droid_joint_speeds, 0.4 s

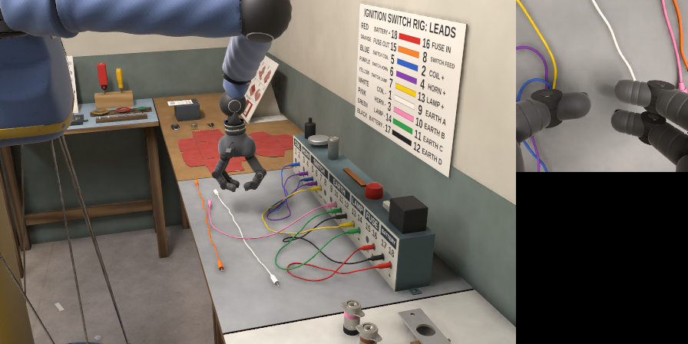R joints 90 28 -119 115 -65 -15 28, 619 -97 79, 5 -2 -100, -84 55 -5, 19, tips 0 -21 159, 15 20 160, -15 20 160. Torso joints 841. Base. Camera 274 -1563 737, 24 89 -37, 96 -27 -2

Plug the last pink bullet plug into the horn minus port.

[-0.11, -0.24, -0.05, 0.15, 0.03, -0.12, -0.40, 0.88, 0.000, 0.000, 0.000, 0.000, 0.000, 0.000, 0.000, 0.000, 0.000, -0.011, 0.000, 0.000, -0.002]
